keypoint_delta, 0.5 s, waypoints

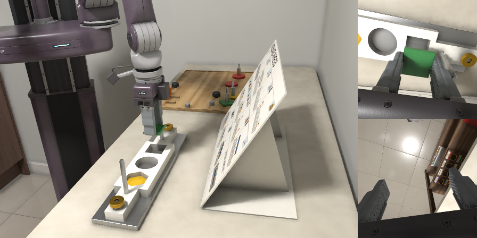R -491 155 743, 0 100 0, 98 0 22, 94. L -84 365 748, 0 100 1, 27 -1 96, 44. Base. Camera 465, -2 42 91, 100 6 0

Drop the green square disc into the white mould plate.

R500500501 L499544501498500488502499507 B500500500
